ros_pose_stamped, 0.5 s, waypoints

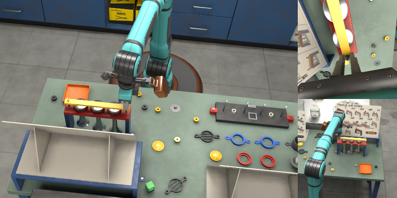R 669 -170 208, 0 0 -100, -100 9 0, 16. Camera 1609 -147 1374, -64 4 -77, 0 100 5
pose: {position: {x: 0.6692, y: -0.1696, z: 0.2083}, orientation: {x: -0.674, y: 0.739, z: -0.001, w: 0.001}}
gripper: {position: 0.0162}

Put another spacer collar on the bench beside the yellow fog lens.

pose: {position: {x: 0.6692, y: -0.1682, z: 0.2319}, orientation: {x: -0.674, y: 0.739, z: 0.000, w: 0.000}}
gripper: {position: 0.0098}
